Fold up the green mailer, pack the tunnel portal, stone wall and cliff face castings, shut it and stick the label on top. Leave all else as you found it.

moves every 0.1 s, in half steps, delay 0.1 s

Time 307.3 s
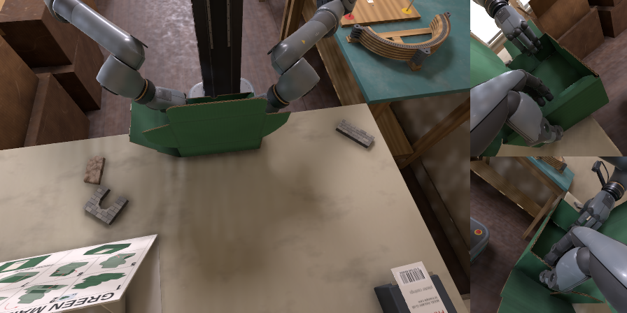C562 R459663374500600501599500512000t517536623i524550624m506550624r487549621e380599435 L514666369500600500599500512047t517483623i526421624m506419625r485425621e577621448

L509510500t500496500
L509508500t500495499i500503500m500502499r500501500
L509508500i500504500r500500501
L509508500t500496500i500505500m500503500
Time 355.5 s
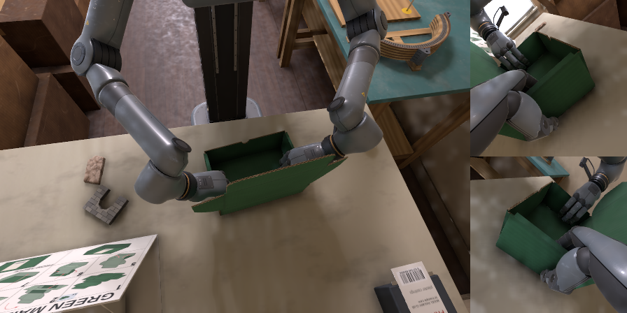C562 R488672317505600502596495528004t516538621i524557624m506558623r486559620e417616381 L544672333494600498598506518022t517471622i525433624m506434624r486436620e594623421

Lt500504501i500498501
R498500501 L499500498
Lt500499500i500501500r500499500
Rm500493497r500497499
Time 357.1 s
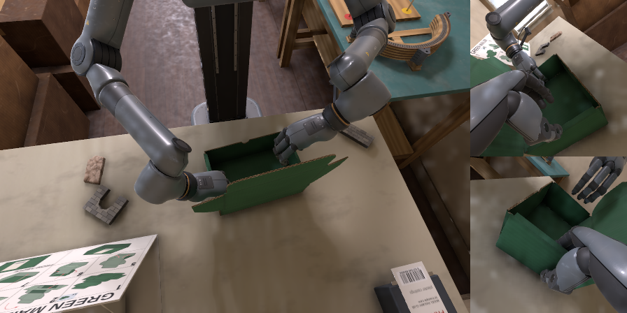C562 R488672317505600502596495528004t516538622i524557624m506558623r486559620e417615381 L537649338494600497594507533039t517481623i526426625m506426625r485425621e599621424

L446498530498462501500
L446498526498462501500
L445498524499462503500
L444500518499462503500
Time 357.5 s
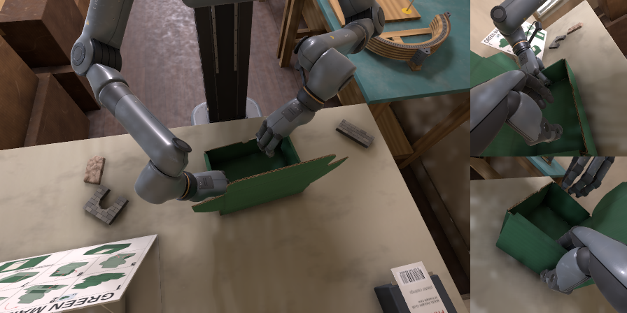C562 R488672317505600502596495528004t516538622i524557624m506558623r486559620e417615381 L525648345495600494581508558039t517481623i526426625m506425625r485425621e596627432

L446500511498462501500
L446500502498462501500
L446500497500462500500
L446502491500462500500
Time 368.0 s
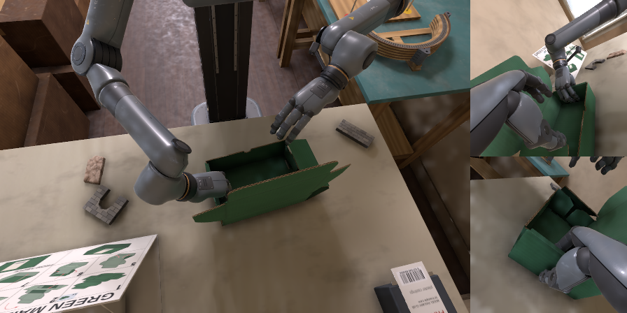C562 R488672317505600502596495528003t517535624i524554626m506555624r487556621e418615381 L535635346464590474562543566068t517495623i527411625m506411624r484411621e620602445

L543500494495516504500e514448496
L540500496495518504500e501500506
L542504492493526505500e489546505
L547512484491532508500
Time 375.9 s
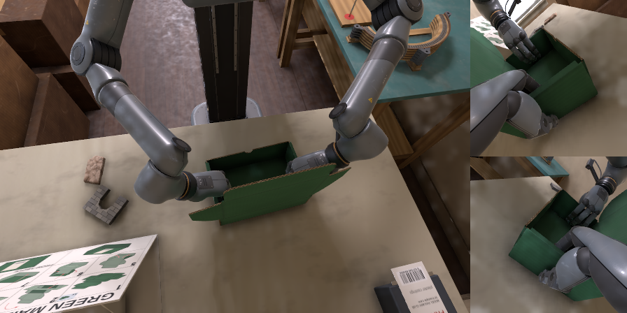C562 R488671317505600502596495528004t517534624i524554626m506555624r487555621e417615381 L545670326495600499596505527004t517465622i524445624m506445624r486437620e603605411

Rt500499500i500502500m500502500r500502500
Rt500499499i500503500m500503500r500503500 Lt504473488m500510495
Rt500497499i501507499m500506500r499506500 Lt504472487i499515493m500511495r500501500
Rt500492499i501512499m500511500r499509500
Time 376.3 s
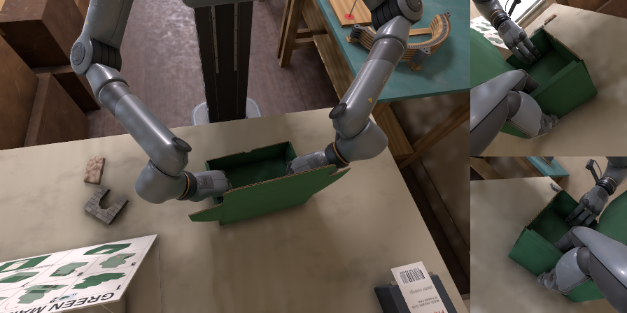C562 R488671317505600502596495528010t517530624i524557626m506557624r487557621e417615381 L545670326495600499596505527003t517465622i524445624m506445624r486439619e603605411

Rt500486499i501515499m500514500r499515500 Lt504471486i499516492m500512494r500501500
Rt500489500i501513500m500512500r499513500
Rt500495500
Ri500503500
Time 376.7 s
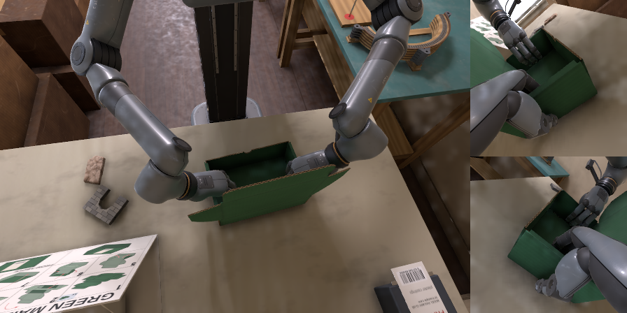C562 R488671317505600502596495528037t517518623i526572625m506571624r485572621e417615381 L545670326495600499596505527003t517465622i524445624m506445624r486440619e603605411

Rt500501500
Rt500501500m500501500
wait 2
R500496500
R501476502 Li499517493m500513493r500501500
R501448502
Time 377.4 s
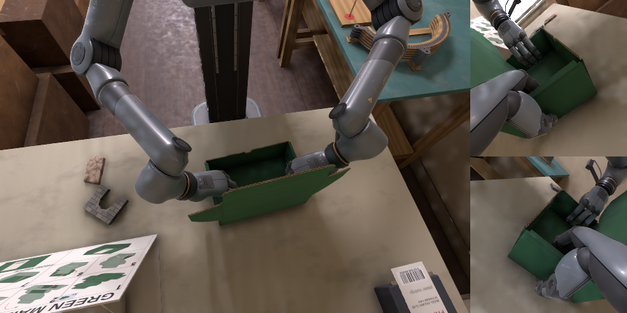C562 R488671317505600502596495528040t517518623i526575625m506575624r485575621e417615381 L545670326495600499596505527003t517464622i524445624m506445625r486440619e603605411

R502420504
R502404505
R503424507
R505454511500504500500
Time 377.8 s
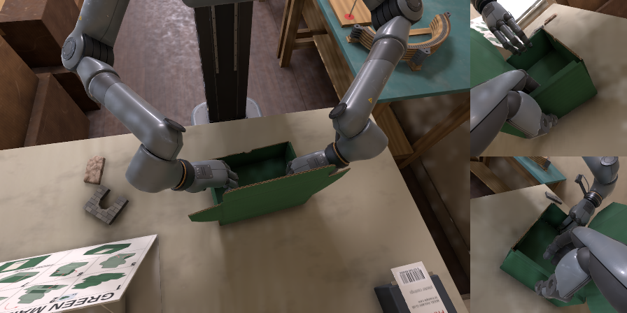C562 R489655318505600501596495528040t517518623i526575625m506575624r485575621e414611380 L545670326495600499596505527003t517465622i524445624m506445624r486441619e603605411

R512478523500514500500
R517490534499522498500
R524496544499530498500
R530498553499536498500e467516539
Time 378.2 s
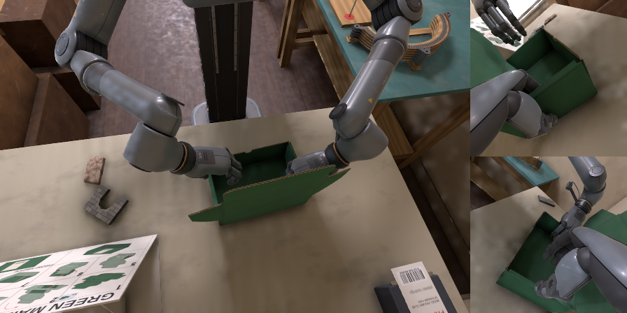C562 R491649322505600500598495518040t517518623i526575625m506575624r485575621e409612383 L545670326495600499596505527003t517465622i524445624m506445624r486441619e603605411

R534500553498538496500 Lt505471486m500514492r500501500e504494498
R536500548498538496500
R537500545500538496500
R540500541500538496500
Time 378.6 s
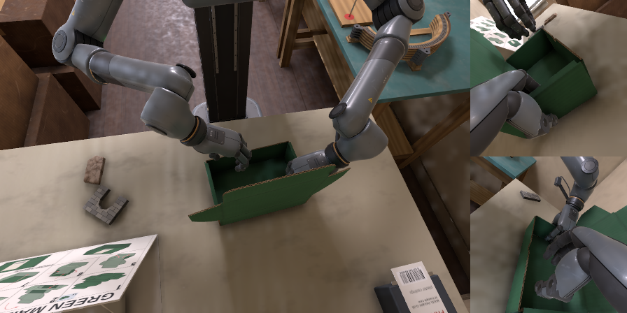C562 R498648333507600498599493490040t517518623i526575625m506575624r485575621e404616391 L545670326495600499596505527003t517465622i524445624m506445624r486442619e603604410

R544500535499536498500
R548500529499536498500
R550502524498538496500
R553504521498538496500
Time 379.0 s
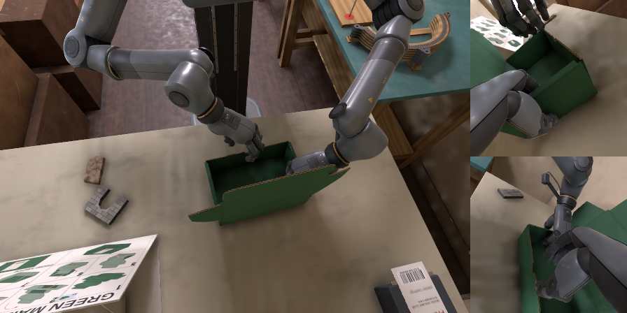C562 R508648341508600496592491463040t517518623i526575625m506575624r485575621e407623396 L545670326495600499596505527003t517465622i524445624m506445624r486442619e603604410

R555506520497538499500
R555506520497540499500
R556506519498540496500
R556506517498538496500
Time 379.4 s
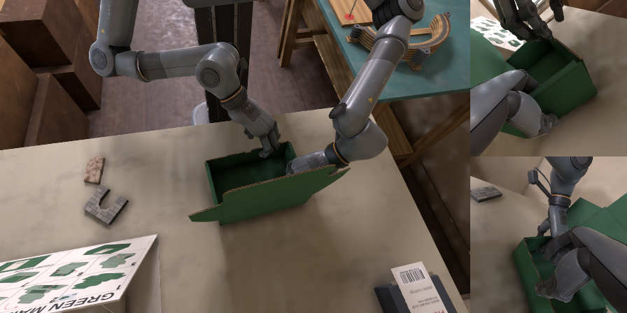C562 R520649345508599492577489438040t517518623i526575625m506575624r485575621e419632399 L545670326495600499596505527003t517465622i524445624m506445624r486442619e603604410

R556506517497536499500
R555506515497536499500
R548508514499532498500
R540506511499526498500 Lt505471487m500515491r500501500
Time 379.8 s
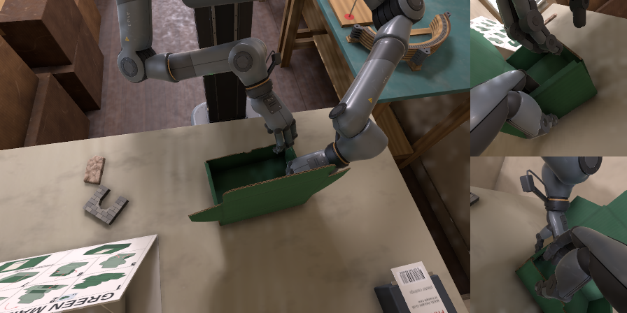C562 R532650349507599489556487418040t517518623i526575625m506575624r485575621e435638402 L545670326495600499596505527003t517465622i524445624m506445624r486442619e603604410

R525502507497516499500
R512502503497508499500
hold
hold
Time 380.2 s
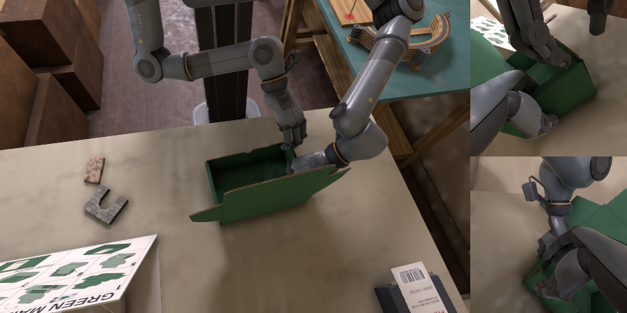C562 R538651351506599487544486411040t517518623i526575625m506575624r485575621e443639403 L545670326495600499596505527003t517465622i524445624m506445624r486443619e603604410

hold
R497516499
R497530499502498499500
R498532501
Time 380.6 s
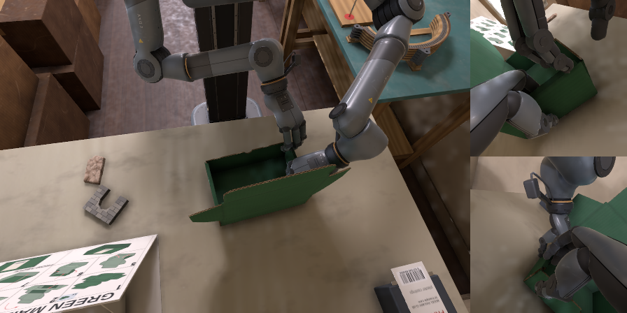C562 R538654351506599488544486412040t517518623i526575625m506575624r485575621e442639404 L545670326495600499596505526003t517465622i524445624m506445624r486443619e603604410

R498524501500498500500
R498514501
hold
R500510500i500499500m500501501
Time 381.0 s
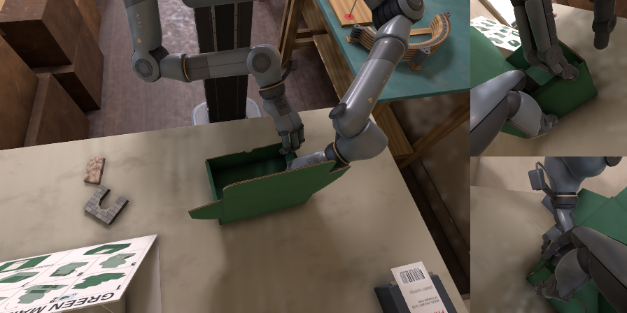C562 R538657351507599487545485412040t517518623i526575624m506574624r485575621e441640405 L545670326495600499596505526003t517465622i524446624m506445624r486443619e603604410

hold
hold
R498486501
R498466501m500501501 Li499515493m500515491r500501500
R502470499m500501501
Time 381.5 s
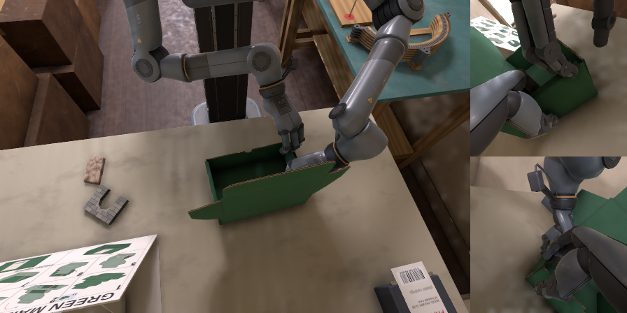C562 R538655351507599488545486412040t517518623i526575624m506575625r485575621e441640405 L545670326495600499596505526003t517465622i524446624m506445624r486443619e603604410

R501488502m500499500
hold
Rm500499499
R500502500
R503516501
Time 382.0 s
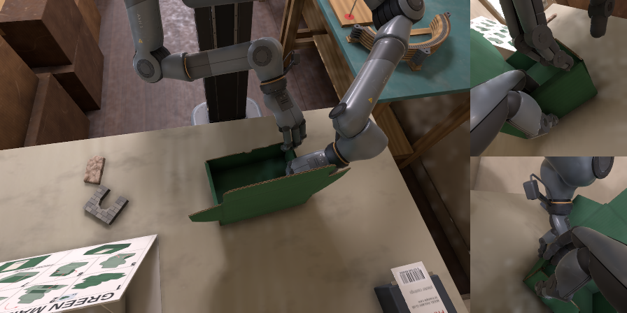C562 R538652351507599488545486412040t517518623i526575624m506574625r485575621e442639404 L545670326495600499596505526003t517465622i524446624m506445624r487443620e603604410

R503528503499502503500
R503528501
R503520501500500500500
R501512502m500501501
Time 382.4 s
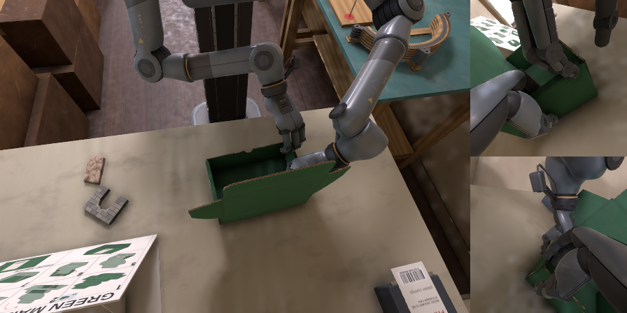C562 R538656351505599487545486412039t517518623i526575624m506574624r485575621e442640405 L545670326495600499596505526003t517465622i524446624m506445624r487443620e603604410

Rm500502501
hold
Rm500502501
R500506500m500503502
R500486500 Lt506471487i499514494m500516490r500501500
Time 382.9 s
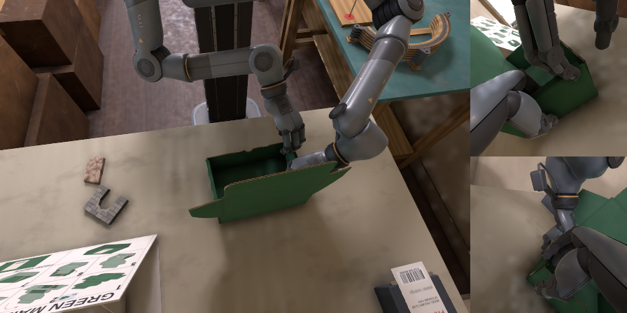C562 R539657351506599487545485412040t517518623i526575624m506574624r485575621e442640405 L545670326495600499596505526003t517465622i524446624m506445624r487443620e603604410

R500466500i500500501
R501470502
R501488502
Ri500500499m500499499 Lt505471487i499515493r500502499
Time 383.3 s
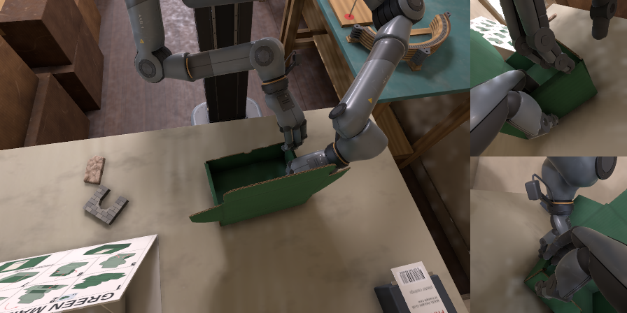C562 R539652351506599488545486412041t517518623i526575625m506576626r485575621e443640404 L545670326495600499596505526003t518465622i524446624m506446624r487444620e603604410

hold
R499502498m500499499
R500516500500498500500
R501530502500496500500
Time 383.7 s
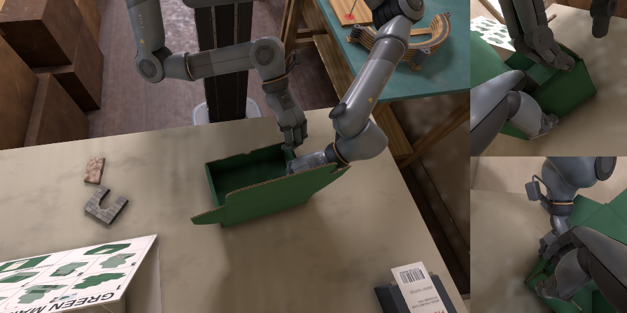C562 R539652351506599488545486412040t517518623i526575624m506575625r485575621e443639404 L545670326495600499596505526003t518465622i524445624m506446624r487444619e603604410

R498528501
R498526501502500499500
R498526501
Rm500501503
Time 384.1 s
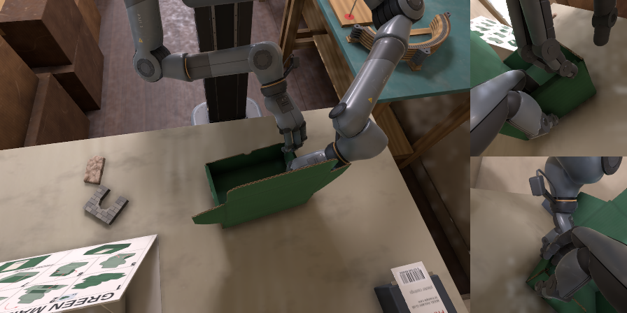C562 R539655351507599486546484413040t517518623i526575624m506574622r485575621e442640405 L545670326496600499596505527003t518465622i524445624m506446624r487445619e603604410

Rm500501504
hold
Rm500501504 Lm500516490r500500501
Rm500502504
Rm500502504 Lt503478492i499511496m500512493
